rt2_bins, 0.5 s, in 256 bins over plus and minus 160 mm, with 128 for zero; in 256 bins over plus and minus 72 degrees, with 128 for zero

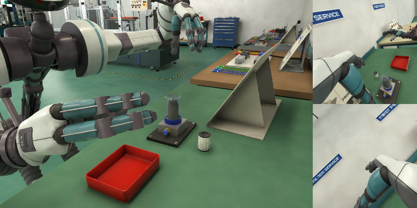R 755 -132 251, 41 91 5, 82 -40 40, 119, tips 21 -13 152, 30 130 154, 6 130 155. L 532 317 271, 14 -23 -96, -90 37 -22, 119, tips 21 14 152, 34 -130 154, 9 -130 154. Camera 1020 -345 393, -64 68 -37, 73 68 -2

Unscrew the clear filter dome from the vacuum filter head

0 128 128 128 128 128 128 0 128 128 128 128 128 128 128 128 128 145 86 96 142 135 103 0 128 128 128 128 128 128 128 128 128
